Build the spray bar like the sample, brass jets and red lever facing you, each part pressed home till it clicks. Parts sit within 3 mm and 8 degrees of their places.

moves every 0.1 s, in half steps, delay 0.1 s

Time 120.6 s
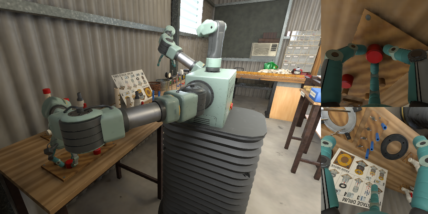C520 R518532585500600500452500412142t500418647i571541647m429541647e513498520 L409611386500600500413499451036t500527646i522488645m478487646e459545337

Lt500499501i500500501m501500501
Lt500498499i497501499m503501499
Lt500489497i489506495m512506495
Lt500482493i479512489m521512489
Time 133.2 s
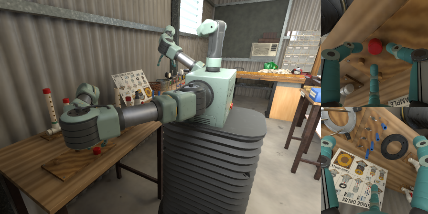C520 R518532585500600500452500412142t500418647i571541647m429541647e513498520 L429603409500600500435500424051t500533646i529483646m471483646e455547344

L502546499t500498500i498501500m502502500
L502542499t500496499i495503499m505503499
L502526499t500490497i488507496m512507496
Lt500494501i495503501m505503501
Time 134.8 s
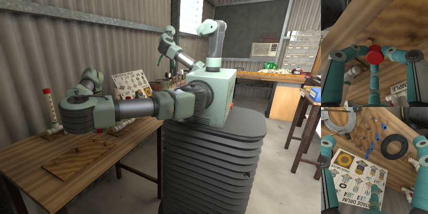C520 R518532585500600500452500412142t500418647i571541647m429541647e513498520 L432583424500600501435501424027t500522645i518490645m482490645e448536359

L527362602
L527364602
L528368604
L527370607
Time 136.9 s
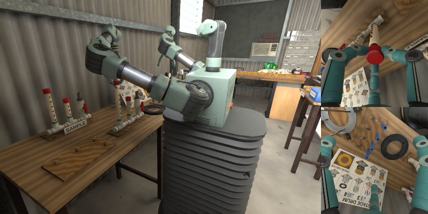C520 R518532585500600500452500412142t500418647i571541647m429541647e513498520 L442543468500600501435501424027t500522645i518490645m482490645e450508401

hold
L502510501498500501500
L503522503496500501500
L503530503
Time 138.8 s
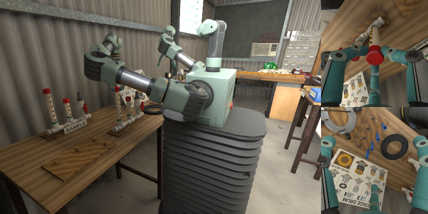C520 R518532585500600500452500412142t500418647i571541647m429541647e513498520 L442553468499600500435499424025t500521644i517490644m482490644e447515401

L500538500i458524459m543524458
L500538500
hold
hold
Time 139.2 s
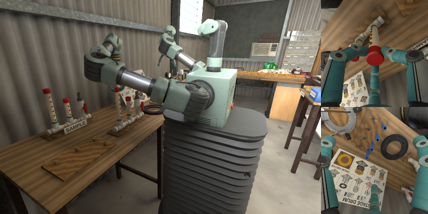C520 R518532585500600500452500412142t500418647i571541647m429541647e513498520 L442553468498600500435499424025t500521644i517490643m482491644e447515401

L500524500
L500510500
L500500500
L502492499
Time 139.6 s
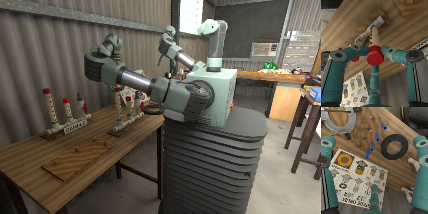C520 R518532585500600500452500412142t500418647i571541647m429541647e513498520 L442553468499600499435499424025t500521644i517490644m482491644e447515402

L502492499
L502492499
hold
hold
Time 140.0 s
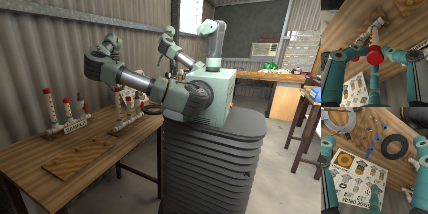C520 R518532585500600500452500412142t500418647i571541647m429541647e513498520 L442553468500600499435499424025t500521644i517490644m483490644e447514402

hold
L502494499t500471483i465520472m535520472
L502496499t500489495i486508493m514508493
Lt500501500i500500501m500500501
Lt500502500i501499500m499499500
L502496499t500502500i502499500m498499500
L501492498t500498499i498500499m501501499
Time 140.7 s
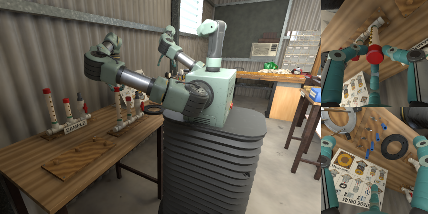C520 R518532585500600500452500412142t500418647i571541647m429541647e513498520 L442552468499600499435499424031t500525645i520489645m480489645e447514402

L501474498t500503500i503498500m496498500
L503452497t500513501i511493500m490494501
L506428498t500517501i514492500m488492501
L511412495t500509501i510494501m491494501
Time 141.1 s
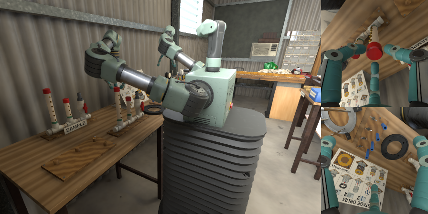C520 R518532585500600500452500412142t500418647i571541647m429541647e513498520 L442546468500600499435499424050t500535646i528484645m473485646e449509402

L525412487t500502501i504498501
L543418476t500498501
L565434464
L579448454
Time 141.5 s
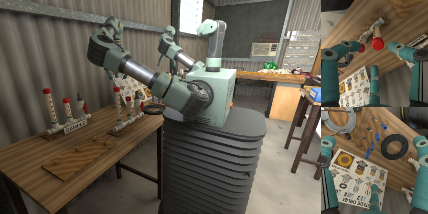C520 R518532585500600500452500412142t500418647i571541647m429541647e513498520 L448532465499600499435499424058t500537647i533481646m468482646e454499401

L583464453
L577476455e507486465
L561484465501500498500e505490474
L545488475e504494482
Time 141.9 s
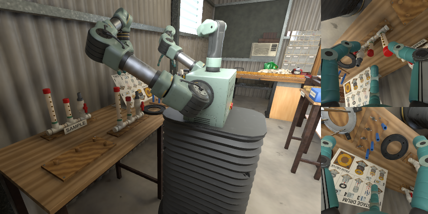C520 R518532585500600500452500412142t500418647i571541647m429541647e513498520 L461527458499600499435499424058t500537647i532481646m468482646e455496394

L527492484
hold
hold
hold
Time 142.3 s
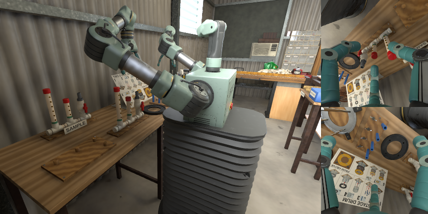C520 R518532585500600500452500412142t500418647i571541647m429541647e513498520 L464527456500600500435500424058t500537647i532481646m468482646e455496393

hold
hold
hold
L504498501
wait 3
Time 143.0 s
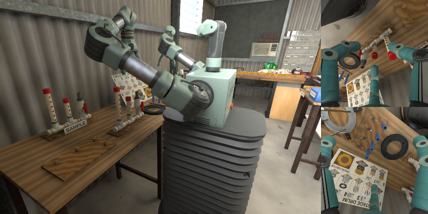C520 R518532585500600500452500412142t500418647i571541647m429541647e513498520 L464527457500600500435500424058t500537647i532481646m468482646e455496393

hold
hold
hold
hold
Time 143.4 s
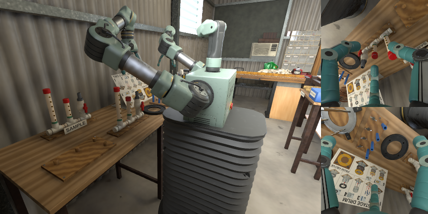C520 R518532585500600500452500412142t500418647i571541647m429541647e513498520 L464527457500600500435500424058t500537647i532481646m468482646e455496393

hold
hold
hold
hold
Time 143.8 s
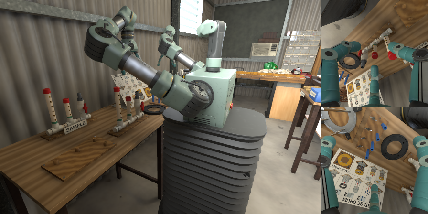C520 R518532585500600500452500412142t500418647i571541647m429541647e513498520 L464527457500600500435500424058t500537647i532481646m468482646e455496393

done
